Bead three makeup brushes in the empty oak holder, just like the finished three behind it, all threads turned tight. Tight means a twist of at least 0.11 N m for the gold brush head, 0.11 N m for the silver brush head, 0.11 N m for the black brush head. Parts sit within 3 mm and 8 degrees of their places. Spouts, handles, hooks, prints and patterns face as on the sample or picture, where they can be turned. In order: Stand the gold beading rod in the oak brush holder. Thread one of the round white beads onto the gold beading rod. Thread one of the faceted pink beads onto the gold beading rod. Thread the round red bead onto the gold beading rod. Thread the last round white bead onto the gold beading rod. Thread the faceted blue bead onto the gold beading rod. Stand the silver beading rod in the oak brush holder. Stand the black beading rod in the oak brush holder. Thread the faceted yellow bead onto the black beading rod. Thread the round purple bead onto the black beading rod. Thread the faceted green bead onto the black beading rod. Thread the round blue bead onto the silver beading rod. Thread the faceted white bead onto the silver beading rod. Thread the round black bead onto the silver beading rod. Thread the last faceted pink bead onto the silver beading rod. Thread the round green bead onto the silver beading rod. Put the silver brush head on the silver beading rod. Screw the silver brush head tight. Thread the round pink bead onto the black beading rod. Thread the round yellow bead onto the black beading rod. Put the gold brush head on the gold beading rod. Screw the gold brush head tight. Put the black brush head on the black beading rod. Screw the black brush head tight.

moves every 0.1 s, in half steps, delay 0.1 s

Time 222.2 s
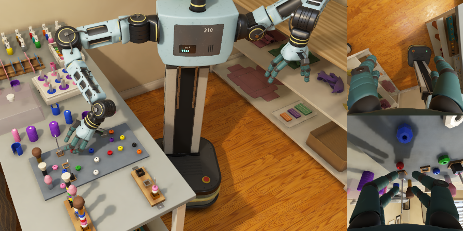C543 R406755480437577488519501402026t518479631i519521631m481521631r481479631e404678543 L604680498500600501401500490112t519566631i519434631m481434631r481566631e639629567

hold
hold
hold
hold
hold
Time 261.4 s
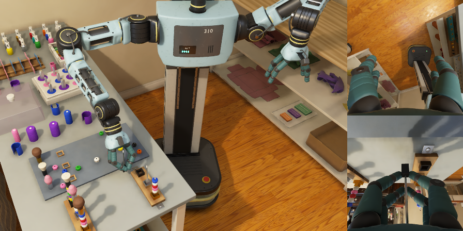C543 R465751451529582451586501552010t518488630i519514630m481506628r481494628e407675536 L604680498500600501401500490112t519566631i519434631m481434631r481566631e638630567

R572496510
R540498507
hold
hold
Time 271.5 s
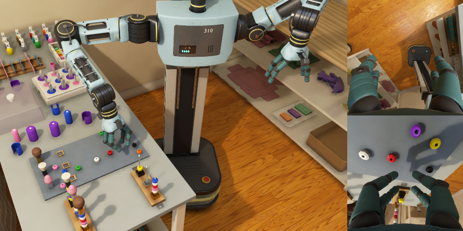C543 R453754483522595478570500571027t518479631i519522631m481521631r481479631e401677556 L604680498500600501401500490112t519566631i519434631m481434631r481566631e638630567

R468516559506510504500
R481510536
hold
hold
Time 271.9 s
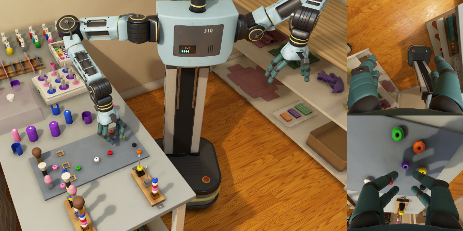C543 R447758494518596479575500566027t518479631i519522631m481521631r481479631e401680568 L604680499500600501401500490112t519566631i519434631m481434631r481566631e638630567

hold
R500498504
hold
hold
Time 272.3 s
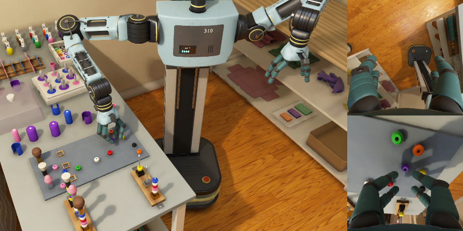C543 R446758495517596480575500566027t518479631i519522631m481521631r481479631e401680569 L604680498500600501401500490112t519566631i519434631m481434631r481566631e638630567

R500510502
R500520502
R500528502
R500526502t500505500i500494500m500495500r500505500
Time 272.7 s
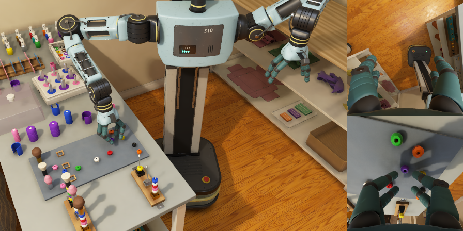C543 R446760495517596480575500566027t518479631i519522631m481521631r481479631e401680568 L604680498500600501401500490112t519566631i519434631m481434631r481566631e638630567

R502518504
R502508502t500505500i500494500m500495500r500505500
R500502502t500501500i500498500m500499500r500501500
Rt500504499i500493498m500494498r500506498
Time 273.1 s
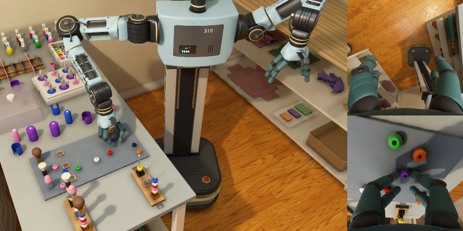C543 R446763495517596480575500566018t518483631i519517631m481517631r481483631e401679567 L604680498500600501401500490112t519566631i519434631m481434631r481566631e638630567

Rt500507497i500488496m500490496r500510496
Rr500509497
Rt500506498m500494498
R500498500
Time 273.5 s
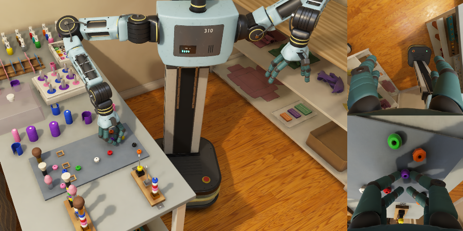C543 R446763495517597480575500566014t518486630i519516631m481509628r481491628e401679566 L604680498500600501401500490112t519566631i519434631m481434631r481566631e638630567

R500478500
R504454494
R519430476t500504499i500493498m500502501r500498501
R535420455t500503499i500494498m500503501r500497501
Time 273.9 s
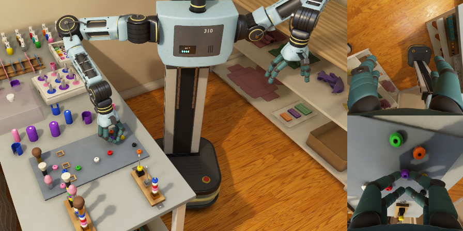C543 R446760495517596480575500566014t518485631i519515631m481507628r481492628e401679568 L604680498500600501401500490112t519566631i519434631m481434631r481566631e638630567

R554428431t500504499i500493498m500502501r500498501
R564440416i500492497m500499500r500501500
R570448410i500493498m500499500r500501500
R573450408t500503499i500495499m500502501r500498501
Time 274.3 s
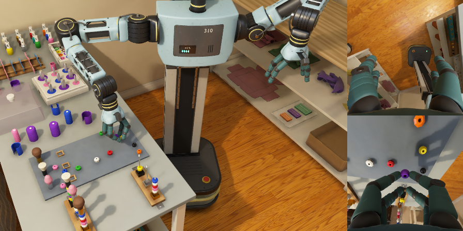C543 R454747484517597480575500566014t518485631i519515631m481509629r481490629e401677555 L604680498500600501401500490112t519566631i519434631m481434631r481566631e638630567

R572450410e541464385 Le500500500
R572450410t500504499i500494498m500501500r500499500
R568450410i500493497m500499499r500501499
R564454416t500505498i500492497m500498499r500502499
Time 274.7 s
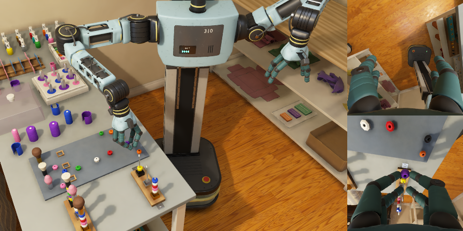C543 R467739467517597481575500566014t518485631i519515631m481510629r481489629e408671534 L604680498500600501400500490112t519566631i519434631m481434631r481566631e638630567

R552464433t500506498i500491497m500497499r500503499
R537474453i500491497m500497499r500503499
R519486476
R508492490t500505498i500492497m500500499r500500499
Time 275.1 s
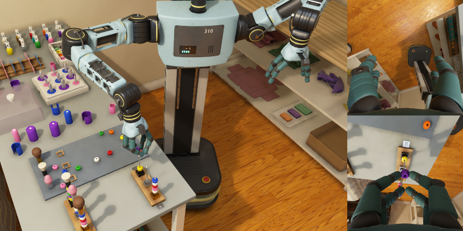C543 R477732454517597481575500566014t518485631i519515631m481507628r481492628e417667521 L604680498500600501400500490112t519566631i519434631m481434631r481566631e638630567

Rt500503499i500495498m500503501r500497501
Rm500504501r500496501
hold
Rm500502501r500498501
